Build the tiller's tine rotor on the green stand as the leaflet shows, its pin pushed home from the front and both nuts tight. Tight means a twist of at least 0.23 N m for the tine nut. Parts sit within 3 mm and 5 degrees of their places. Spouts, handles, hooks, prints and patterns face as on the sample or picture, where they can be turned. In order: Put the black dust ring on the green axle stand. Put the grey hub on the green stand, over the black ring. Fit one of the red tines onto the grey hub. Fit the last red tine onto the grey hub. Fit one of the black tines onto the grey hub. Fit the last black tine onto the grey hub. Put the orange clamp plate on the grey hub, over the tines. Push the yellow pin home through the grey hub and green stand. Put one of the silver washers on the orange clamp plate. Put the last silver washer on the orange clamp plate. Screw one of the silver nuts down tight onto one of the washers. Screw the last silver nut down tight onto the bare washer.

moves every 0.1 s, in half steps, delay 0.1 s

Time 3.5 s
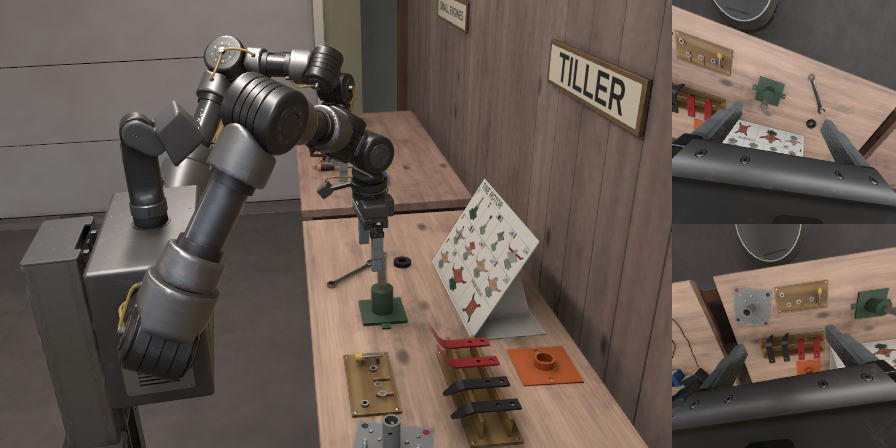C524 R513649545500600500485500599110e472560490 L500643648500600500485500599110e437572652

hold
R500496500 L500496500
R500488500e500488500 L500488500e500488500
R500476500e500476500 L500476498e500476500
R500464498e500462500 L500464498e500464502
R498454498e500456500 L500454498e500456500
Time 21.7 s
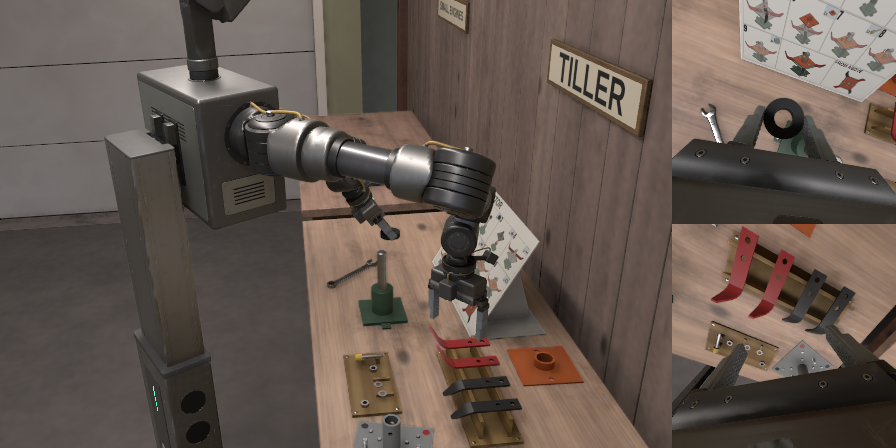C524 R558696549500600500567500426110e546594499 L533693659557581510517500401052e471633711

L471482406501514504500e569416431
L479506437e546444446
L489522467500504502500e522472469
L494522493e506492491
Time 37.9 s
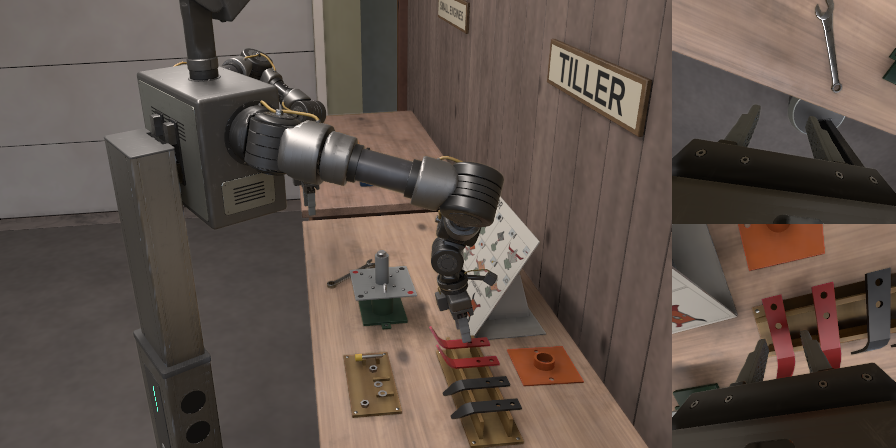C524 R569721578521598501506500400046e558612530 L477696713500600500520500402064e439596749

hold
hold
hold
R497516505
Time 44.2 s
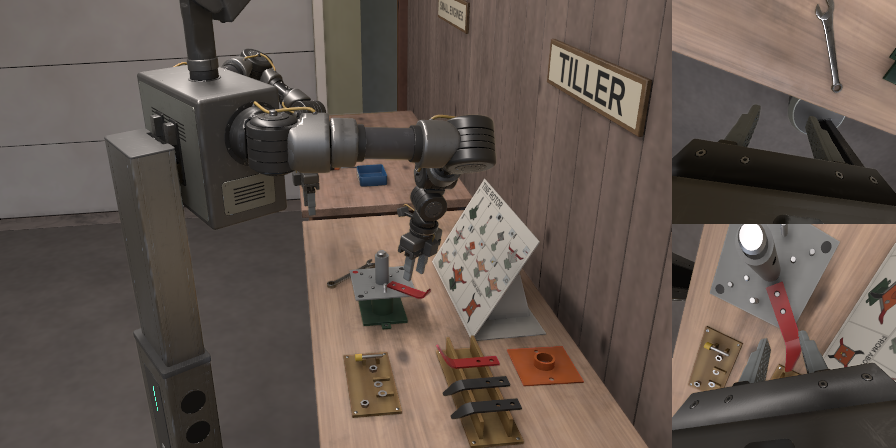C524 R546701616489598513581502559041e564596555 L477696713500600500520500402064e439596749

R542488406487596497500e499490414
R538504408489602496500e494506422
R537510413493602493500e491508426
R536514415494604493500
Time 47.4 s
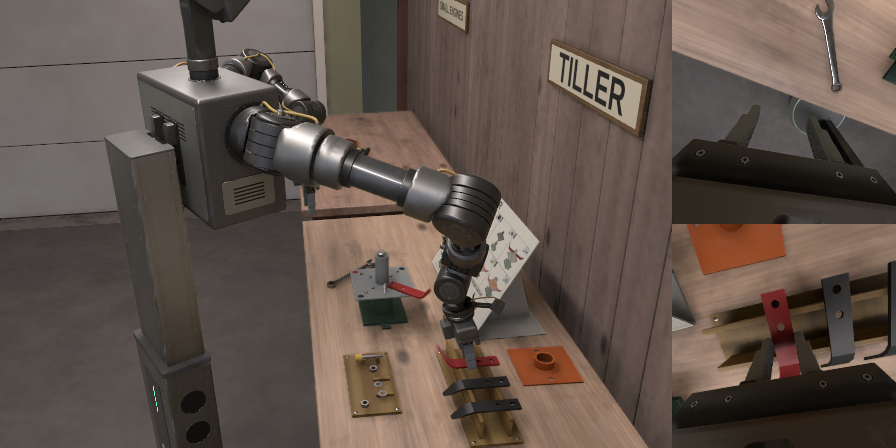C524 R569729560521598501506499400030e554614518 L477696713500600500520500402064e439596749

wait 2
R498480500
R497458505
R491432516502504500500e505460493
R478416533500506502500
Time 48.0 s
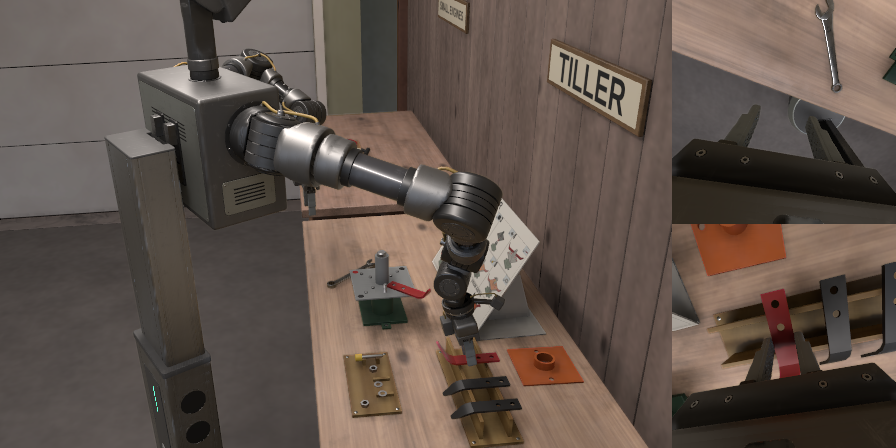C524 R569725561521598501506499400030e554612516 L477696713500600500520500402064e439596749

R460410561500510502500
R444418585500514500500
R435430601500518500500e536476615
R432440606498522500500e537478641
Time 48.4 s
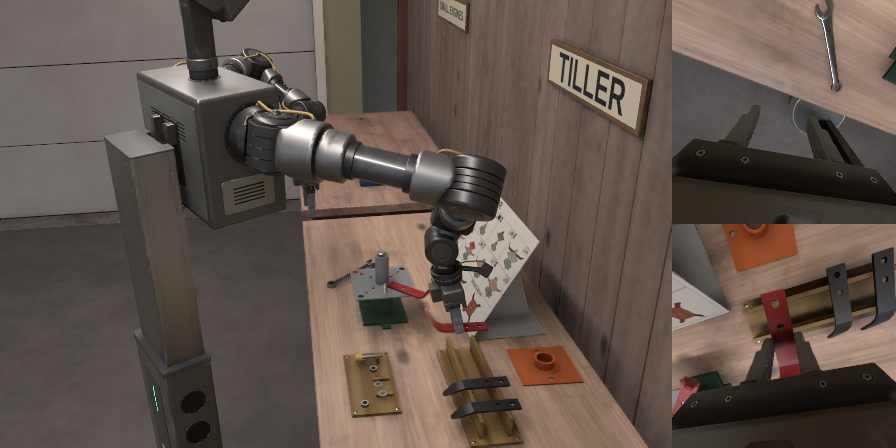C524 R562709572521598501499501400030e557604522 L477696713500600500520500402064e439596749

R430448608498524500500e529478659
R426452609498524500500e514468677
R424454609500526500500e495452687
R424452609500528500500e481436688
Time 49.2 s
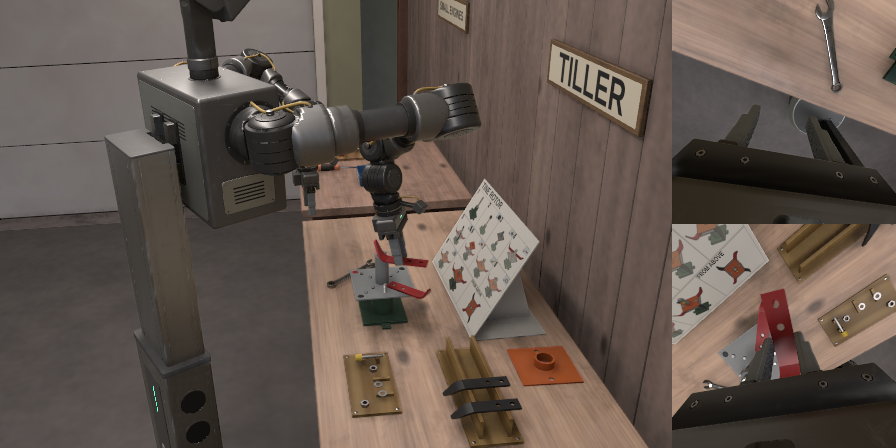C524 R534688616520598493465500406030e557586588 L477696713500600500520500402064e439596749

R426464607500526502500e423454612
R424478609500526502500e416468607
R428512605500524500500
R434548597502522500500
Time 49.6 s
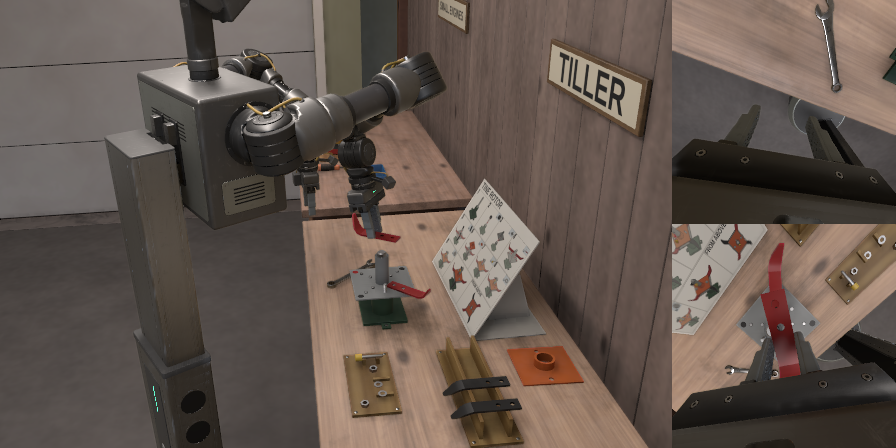C524 R519681638518598488448500415030e542577613 L477696713500600500520500402064e439596749

R453590571502518500500
R472614543502516500500
R489616517502510502500
R499604504502506500500e488600500
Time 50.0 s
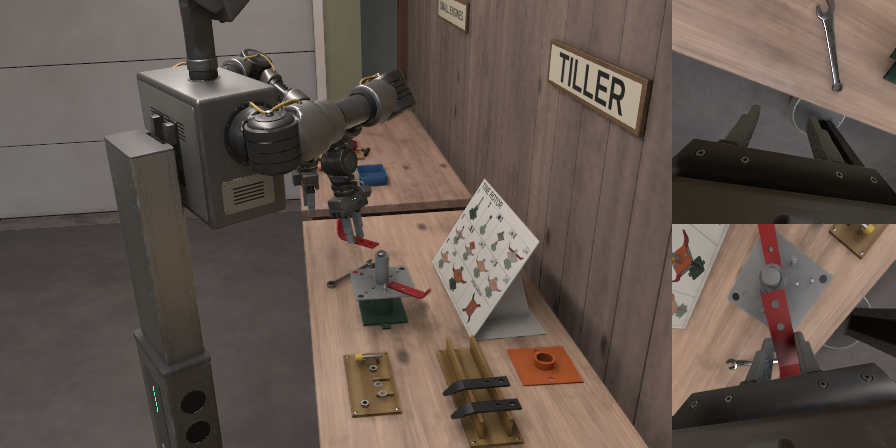C524 R509697654517598486436500423030e529592627 L477696714500600500520500402064e439596750

R502578498502502500500e496586491
R501556496e498562490
R502528498
hold
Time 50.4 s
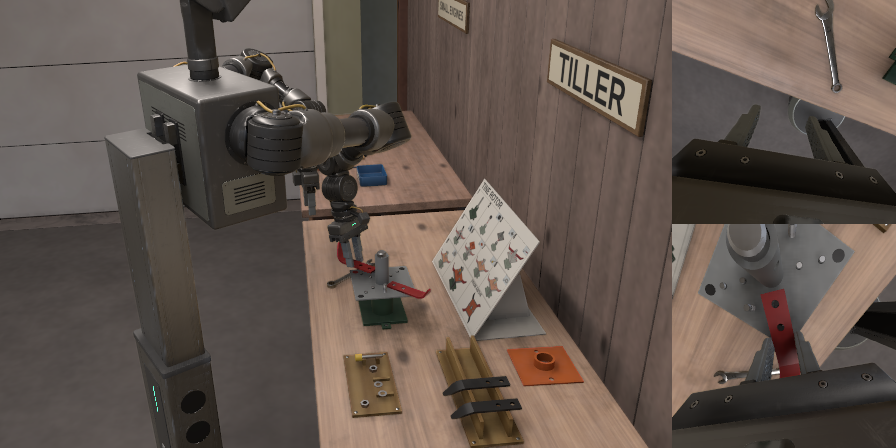C524 R509714654516598486434500425030e527609627 L477696713500600500520500402064e439596750

hold
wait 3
R502500498
hold
hold
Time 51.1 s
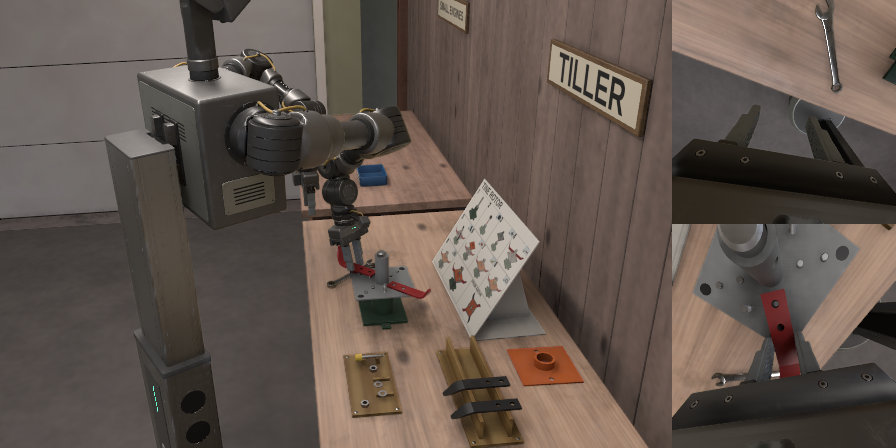C524 R509715654516598486434500425030e527610626 L477696713500600500520500402064e439596750

hold
R500506498
R500514500500502500500
R500516500
R500514500
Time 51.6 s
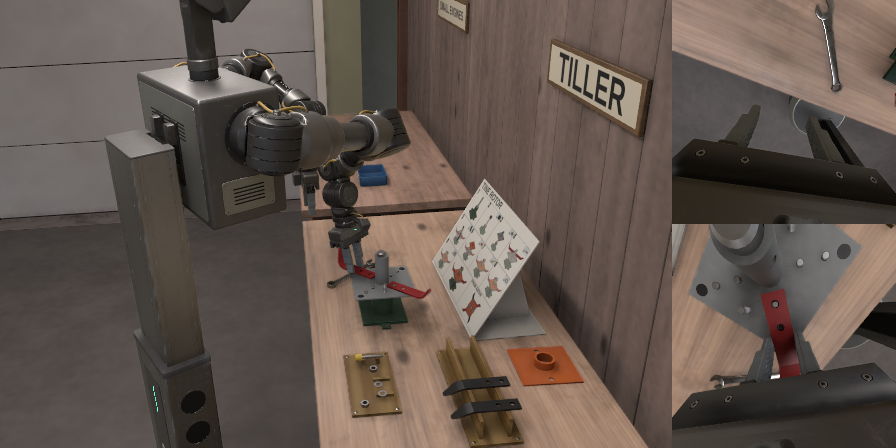C524 R509717654516598486434500425030e527612626 L477696713500600500520500402064e439596750

R500508500
hold
hold
hold
R500500500
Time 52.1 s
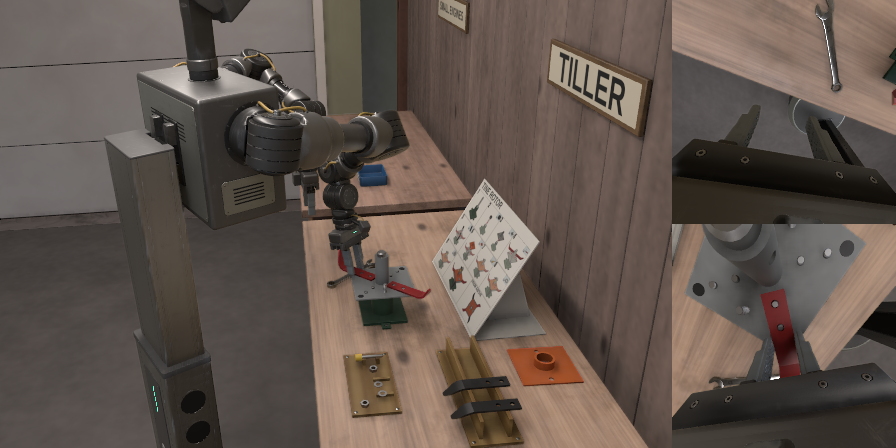C524 R509718654516598486434500425030e527613626 L477696713500600500520500402064e439596750

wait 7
R500500500500500500511
hold
hold
hold
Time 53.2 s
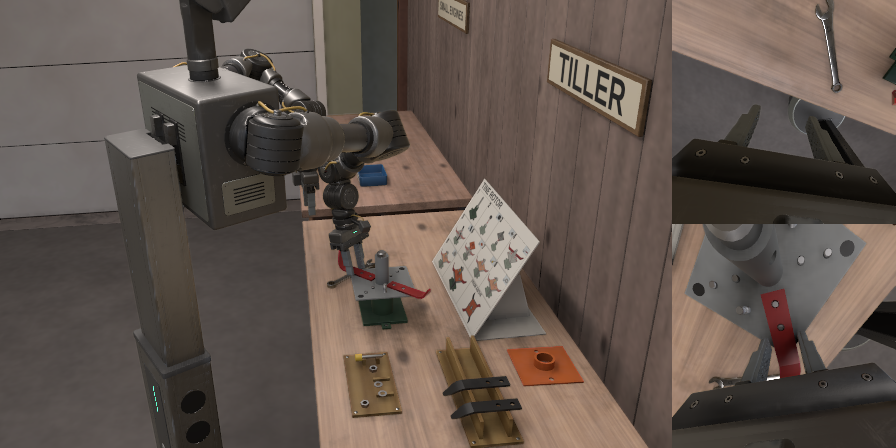C524 R509718654516598486434500425041e527613626 L477696713500600500520500402064e439596750

R500496498
R500480498
R502458498
R502430491
R506408480500498500500
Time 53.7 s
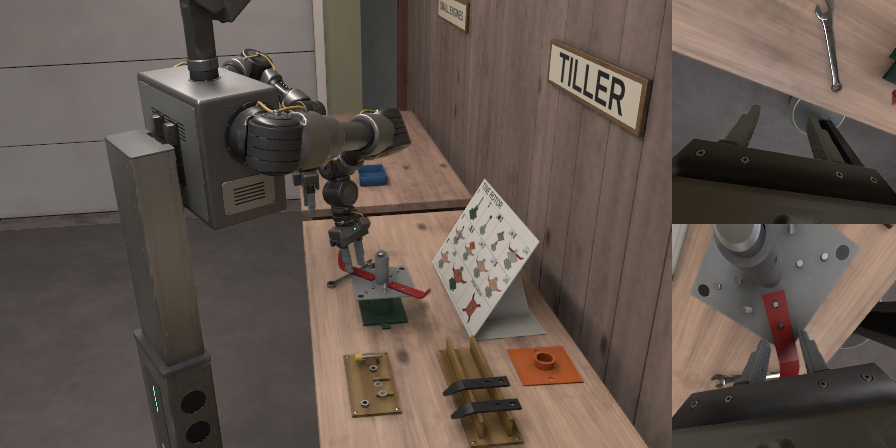C524 R509714654516598486434500425041e528610626 L477696713500600500520500402064e439596750

R517400454500494500500e544410475
R527408425500488500500e551396461 Le500502500
R536436395498484500500e563416440
R540468377498480502506
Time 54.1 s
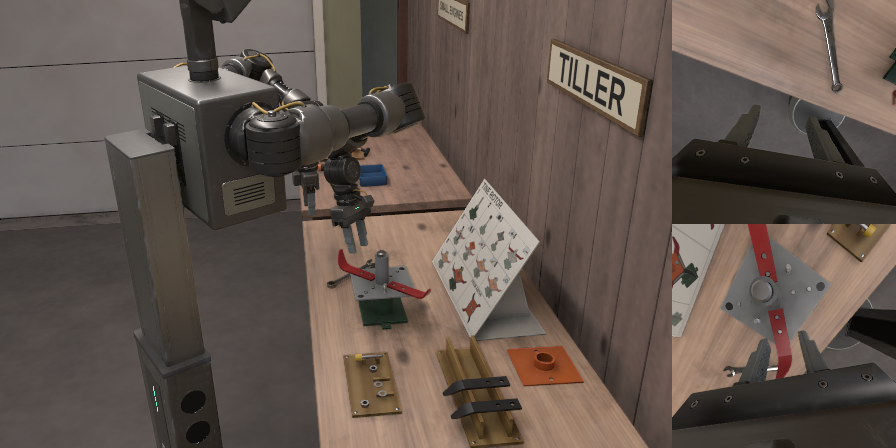C524 R512695645517598487437501422041e536593621 L477696713500600500520500402064e439596750

R542500369498478502500
R545516370500476502500
R548526374500476502500
R550526377498474500500e557520390 Le502500500
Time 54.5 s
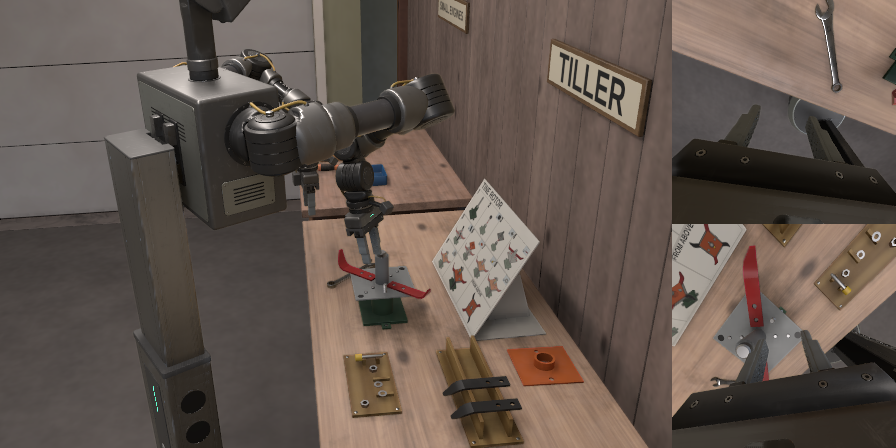C524 R520693620517598490450500414047e550589603 L477696713500600500520500402064e439596750

R554528377498474500500e552518377
R559526380500472500500e551532340
R564528385500472500500e542546308
R570528386500474500500e520550279
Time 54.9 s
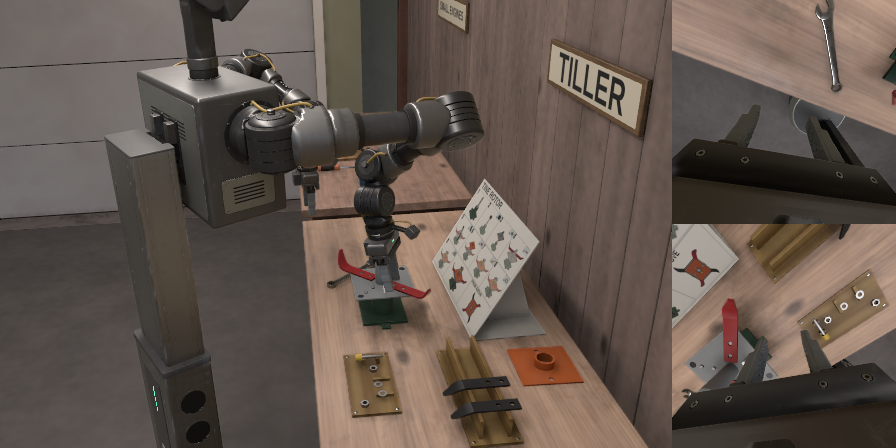C524 R530698595518598494467500406047e561594576 L477696714500600500520500402064e439596750

R577526388500474500500e493540269
R579526390500474498500e466534276
R582528393500474498500e449518300
R583528397500476498500e442500336
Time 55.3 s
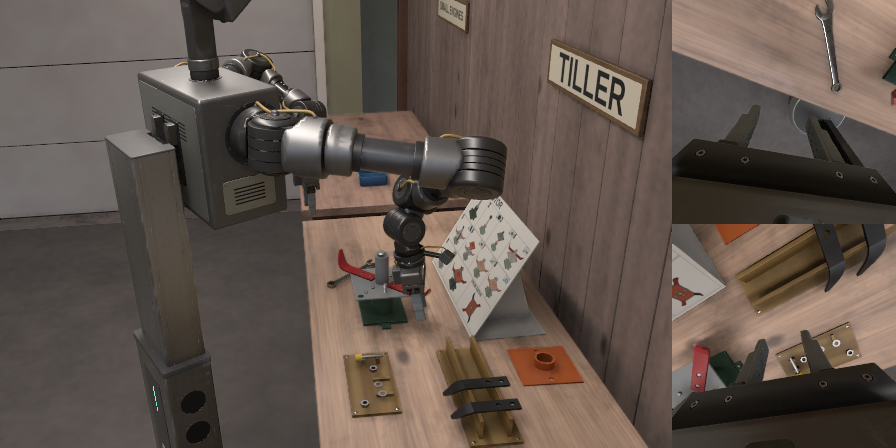C524 R545704572519598497485500401047e560603531 L477696713500600500520500402064e439596750

R586532401502478498500e441492369
R584538403502480498500
R574544415500482498500
R558546435500486498500
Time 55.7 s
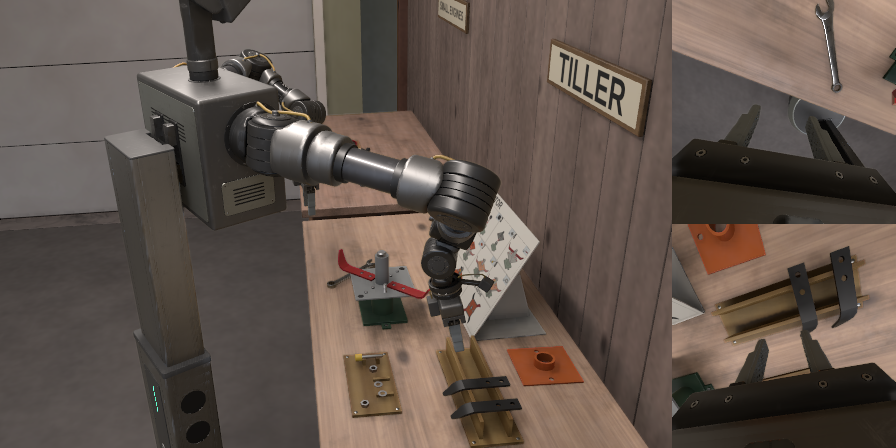C524 R562711551520598500500500400047e548603503 L477696713500600500520500402064e439596750

R535548460
R515542483e493526497
R504524497e496520501
R500508500
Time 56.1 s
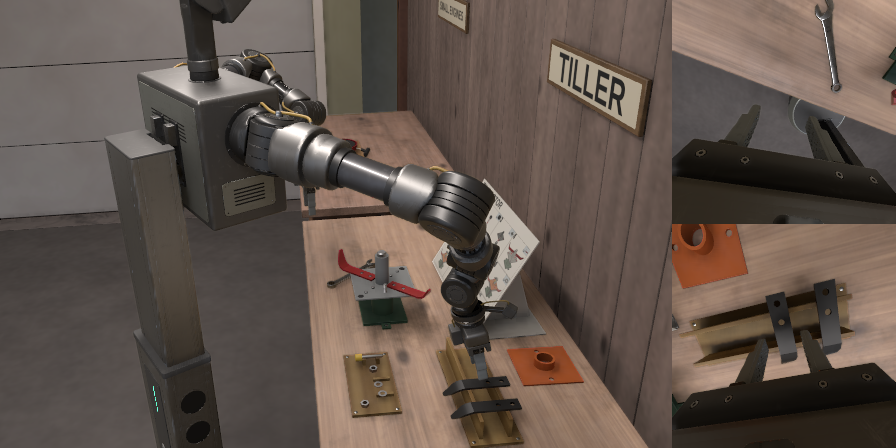C524 R570720541521598501506500400047e545606499 L477696713500600500520500402064e439596750

hold
hold
hold
hold
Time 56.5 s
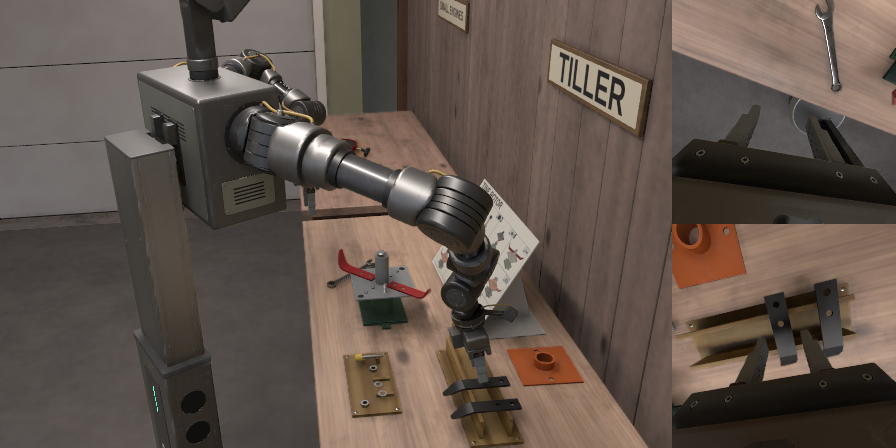C524 R570722541521598501506500400047e545607499 L477696713500600500520500402064e439596750

hold
R498500502
hold
R498500502
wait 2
R500502500
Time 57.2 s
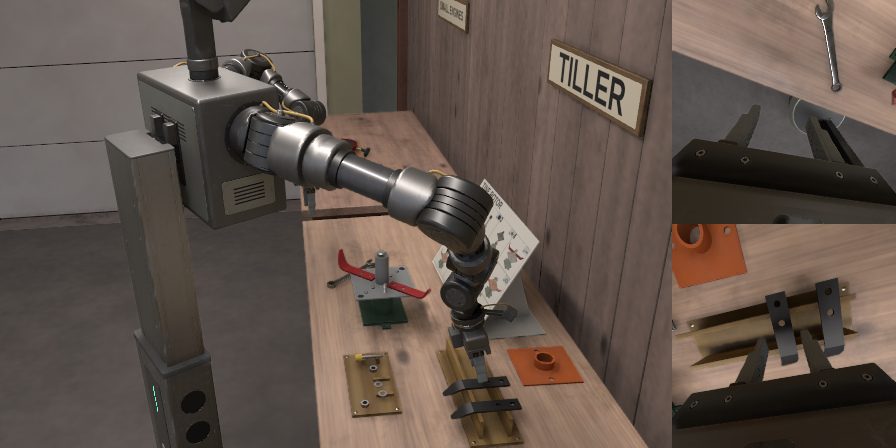C524 R570722542521598501506500400047e545607499 L477696713500600500520500402064e439596750

R500516500
R500532502
R500536502500498500500
R500532500
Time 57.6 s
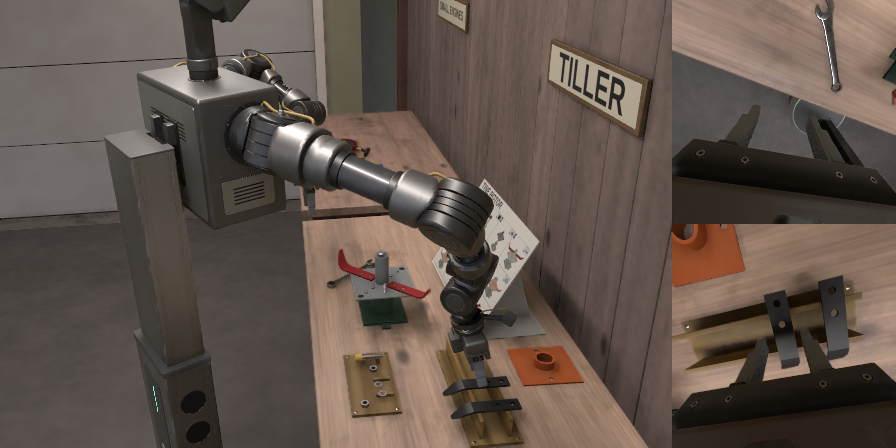C524 R570726542521598501506500400047e546609501 L477696713500600500520500402064e439596750

R500518500
hold
hold
R500500500500500500474
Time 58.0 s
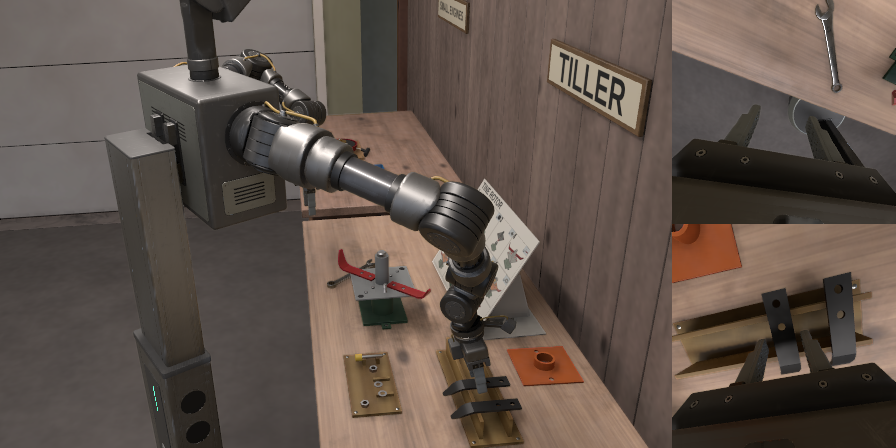C524 R570729542521598501507500400047e546612503 L477696713500600500520500402064e439596750

R500500500
hold
hold
hold
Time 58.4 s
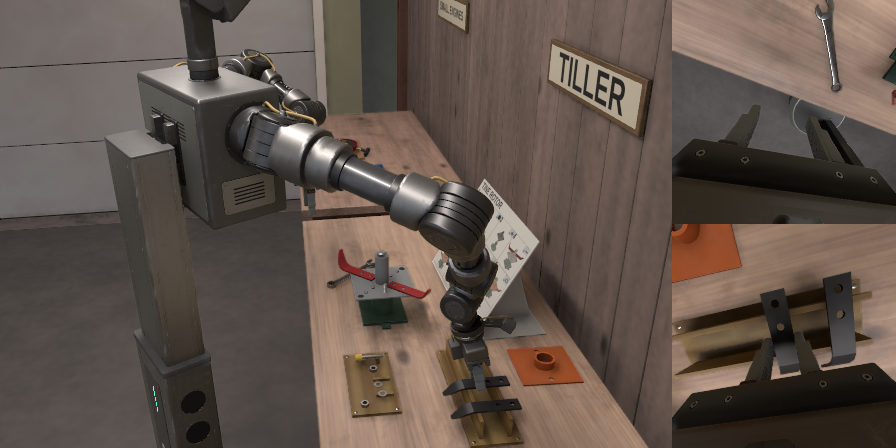C524 R570729542521598501507500400030e546612503 L477696713500600500520500402064e439596750

hold
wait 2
R500482500
R500462500
R498436502
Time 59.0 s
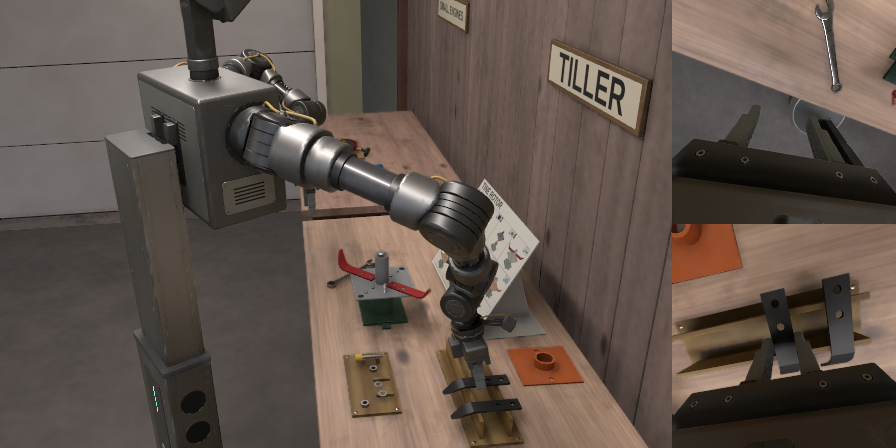C524 R570727542521598501507500400030e546611502 L477696713500600500520500402064e439596750

R490422510
R468428541500494500500
R444444575500486500500e519486525
R426466597500478500500e536498556
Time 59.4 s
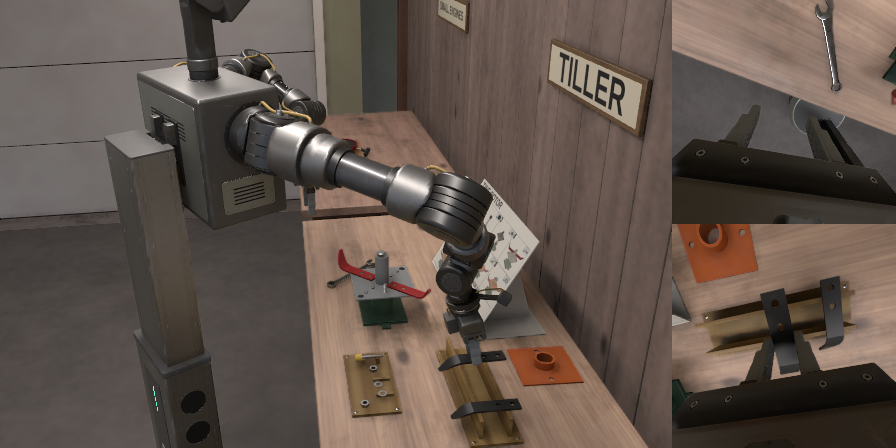C524 R564712550521598502511500401030e546604500 L477696713500600500520500402064e439596750

R425478601500474500500
R421488604500470502500
R421492604500468502500
R419494602500466500500e543522622
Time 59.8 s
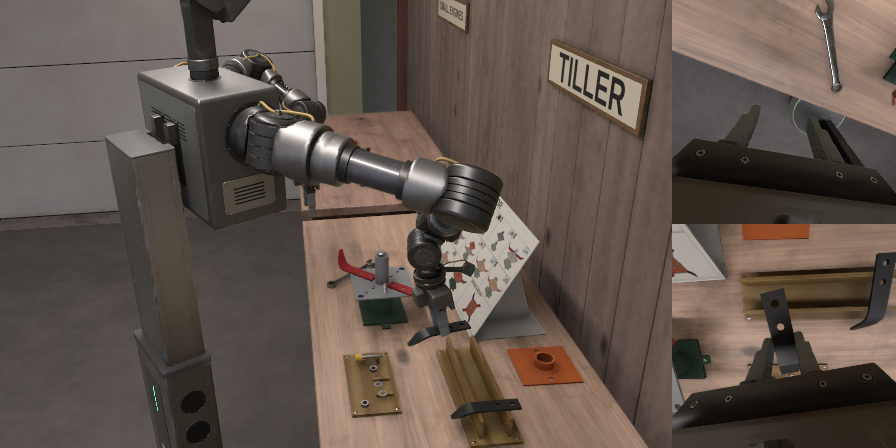C524 R551709568520598506528500404030e552606511 L477696713500600500520500402064e439596750

R421494602500464500500e538520635
R421494604500464500500e530518647
R421494604500466502500
R419494604500466500500
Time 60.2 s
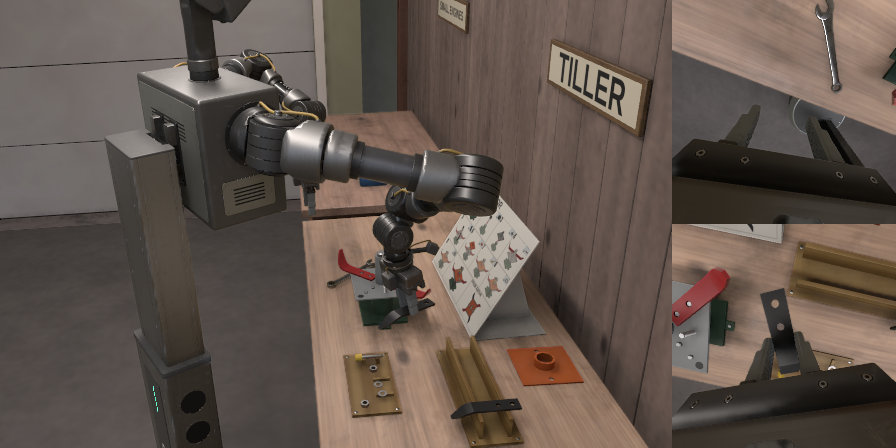C524 R536708589518598511551500414030e560611537 L477696713500600500520500402064e439596750

R419496602500468500500
R422500600500470500500
R426506595500474500500
R433516583500480500500e461522620
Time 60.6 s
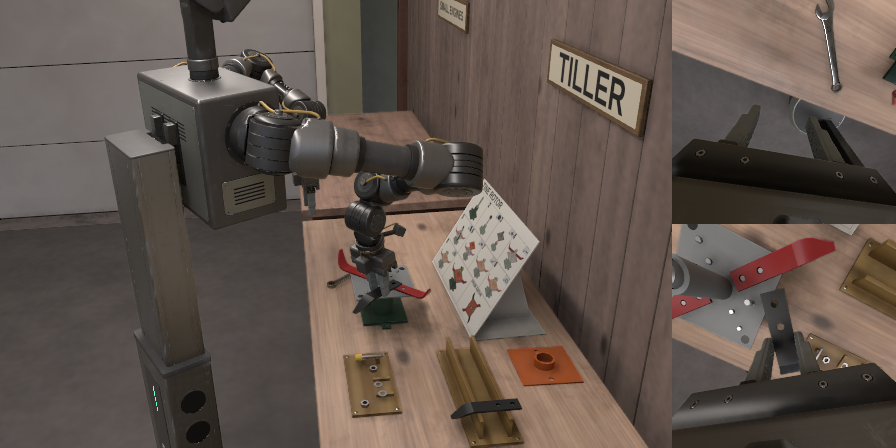C524 R520708610515598514569500427030e560615569 L477696713500600500520500402064e439596750

R446524566500486500500e463524589
R469532539500492500500e476528542
R485532517e486528511
R496522503
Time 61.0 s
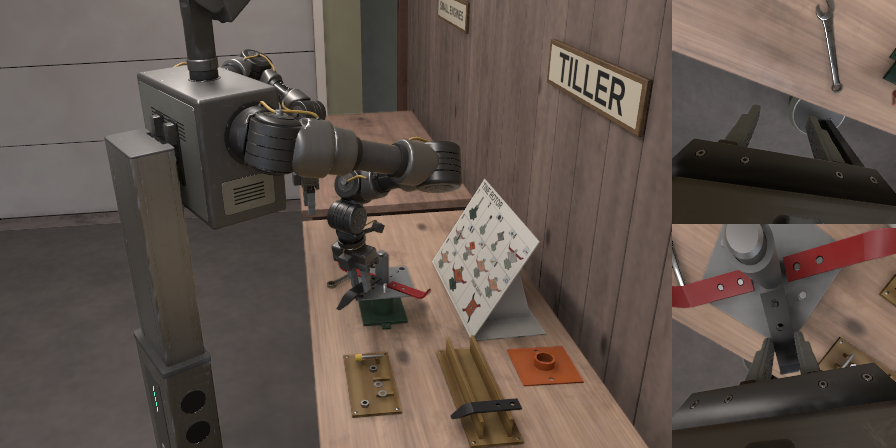C524 R511714623514598515575499434030e552622588 L477696714500600500520500402064e439596750

hold
hold
hold
hold
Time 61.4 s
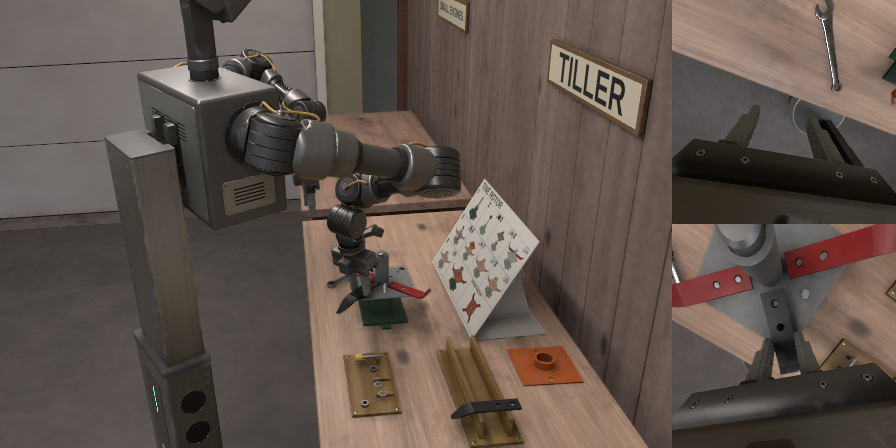C524 R511715622514598516575500434030e552623588 L477696713500600500520500402064e439596750

R500506500
R502512500500498500500
R502516498
R500514498
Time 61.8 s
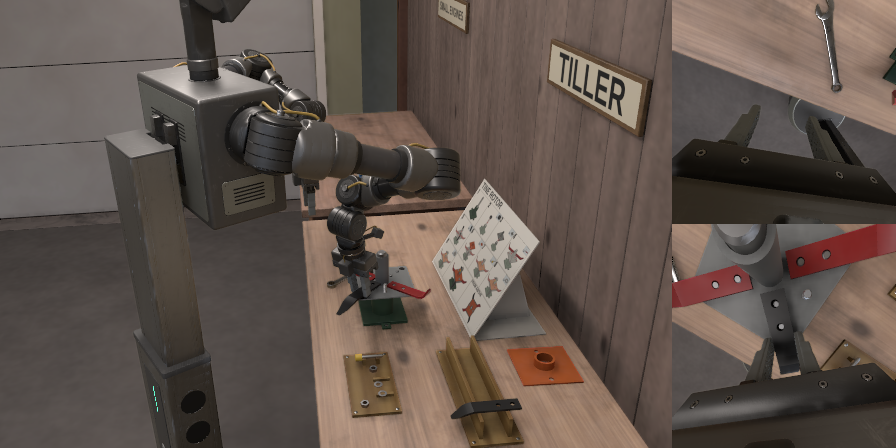C524 R511717623514598516575500434030e552624587 L477696713500600500520500402064e439596750

hold
hold
hold
R500500500
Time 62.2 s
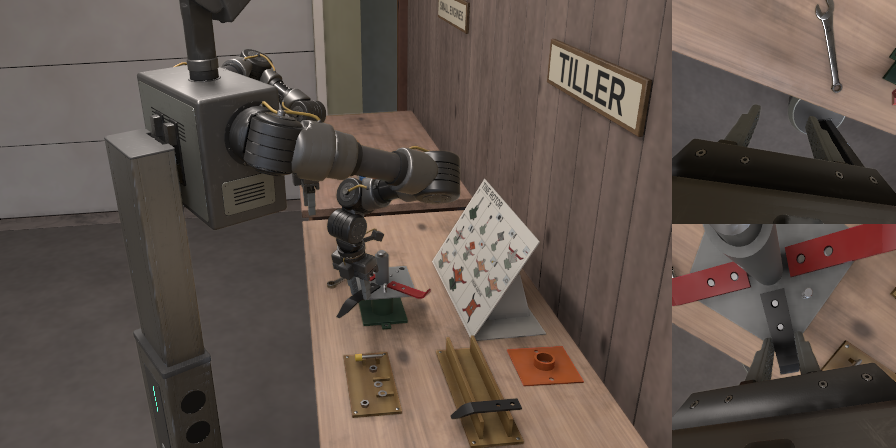C524 R511718622514598516575500434030e552625586 L477696713500600500520500402064e439596750

hold
hold
hold
R502502500
hold
hold
hold
R500500500
hold
hold
hold
R500498500
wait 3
R500500500500500500511
